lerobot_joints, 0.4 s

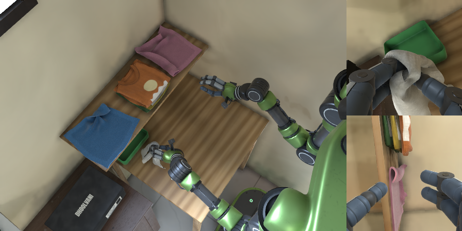R joints 4 -8 134 15 -79 -16, 578 -183 1190, 96 26 -4, 4 0 100, 40, tips 0 -30 145, 12 28 146, -12 28 147. L joints -7 -1 102 30 -64 40, 636 118 998, 90 1 -44, -25 -82 -52, 0, tips 0 8 144, 12 0 146, -12 -2 146. Torso joints 737. Base. Camera 187 497 2493, 29 -34 -90, -81 -58 -4
{"right_j1.pos": 4.0, "right_j2.pos": -8.3, "right_j3.pos": 133.6, "right_j4.pos": 14.7, "right_j5.pos": -79.3, "right_j6.pos": -15.7, "right_grip.pos": 32, "right_thumb_x.pos": 0.0, "right_thumb_y.pos": -29.5, "right_thumb_z.pos": 145.3, "right_index_x.pos": 11.5, "right_index_y.pos": 27.8, "right_index_z.pos": 146.4, "right_middle_x.pos": -11.5, "right_middle_y.pos": 28.2, "right_middle_z.pos": 146.5, "left_j1.pos": -7.3, "left_j2.pos": -0.9, "left_j3.pos": 102.3, "left_j4.pos": 29.6, "left_j5.pos": -63.6, "left_j6.pos": 39.9, "left_grip.pos": 0, "left_thumb_x.pos": 0.0, "left_thumb_y.pos": 8.1, "left_thumb_z.pos": 144.5, "left_index_x.pos": 11.5, "left_index_y.pos": 0.1, "left_index_z.pos": 146.1, "left_middle_x.pos": -11.5, "left_middle_y.pos": -2.4, "left_middle_z.pos": 145.8, "t1.pos": 737.4, "forward.pos": 0.0, "left.pos": 0.0, "turn_left.pos": 0.0}

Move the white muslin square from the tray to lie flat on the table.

{"right_j1.pos": 4.0, "right_j2.pos": -8.3, "right_j3.pos": 133.6, "right_j4.pos": 14.6, "right_j5.pos": -79.3, "right_j6.pos": -15.7, "right_grip.pos": 32, "right_thumb_x.pos": 0.0, "right_thumb_y.pos": -29.5, "right_thumb_z.pos": 145.4, "right_index_x.pos": 11.5, "right_index_y.pos": 28.3, "right_index_z.pos": 146.4, "right_middle_x.pos": -11.5, "right_middle_y.pos": 28.3, "right_middle_z.pos": 146.7, "left_j1.pos": -10.3, "left_j2.pos": -5.4, "left_j3.pos": 112.7, "left_j4.pos": 17.8, "left_j5.pos": -70.7, "left_j6.pos": 34.2, "left_grip.pos": 0, "left_thumb_x.pos": 0.0, "left_thumb_y.pos": -21.9, "left_thumb_z.pos": 124.8, "left_index_x.pos": 11.5, "left_index_y.pos": 24.3, "left_index_z.pos": 130.8, "left_middle_x.pos": -11.5, "left_middle_y.pos": 20.3, "left_middle_z.pos": 131.9, "t1.pos": 737.4, "forward.pos": -0.1, "left.pos": 0.0, "turn_left.pos": 0.0}
